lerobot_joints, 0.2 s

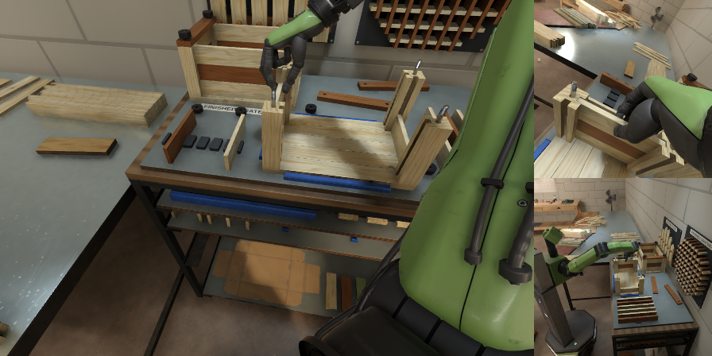R joints -24 134 79 63 112, 507 -357 1004, -10 17 -98, 68 73 5, 5, tips 16 37 125, 24 57 125, 6 57 125, -10 43 56. Torso joints 503. Base. Head -35 47. Camera 115 -46 1258, 56 -39 -73, -58 -82 0
{"j1.pos": -24.5, "j2.pos": 133.8, "j3.pos": 79.0, "j4.pos": 63.3, "j5.pos": 111.7, "grip.pos": 5, "thumb_x.pos": 15.6, "thumb_y.pos": 36.7, "thumb_z.pos": 124.5, "index_x.pos": 23.8, "index_y.pos": 57.1, "index_z.pos": 125.1, "middle_x.pos": 6.2, "middle_y.pos": 56.5, "middle_z.pos": 124.8, "ring_x.pos": -10.0, "ring_y.pos": 42.8, "ring_z.pos": 55.7, "t1.pos": 502.9, "forward.pos": 0.0, "left.pos": 0.0, "turn_left.pos": 0.0, "pan.pos": -35.2, "tilt.pos": 46.9}

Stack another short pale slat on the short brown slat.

{"j1.pos": -24.5, "j2.pos": 133.7, "j3.pos": 79.2, "j4.pos": 63.0, "j5.pos": 111.6, "grip.pos": 0, "thumb_x.pos": 16.2, "thumb_y.pos": 38.7, "thumb_z.pos": 124.1, "index_x.pos": 23.3, "index_y.pos": 56.6, "index_z.pos": 124.6, "middle_x.pos": 6.3, "middle_y.pos": 56.0, "middle_z.pos": 124.3, "ring_x.pos": -9.9, "ring_y.pos": 42.9, "ring_z.pos": 55.7, "t1.pos": 503.8, "forward.pos": 0.0, "left.pos": 0.0, "turn_left.pos": 0.0, "pan.pos": -35.1, "tilt.pos": 46.9}
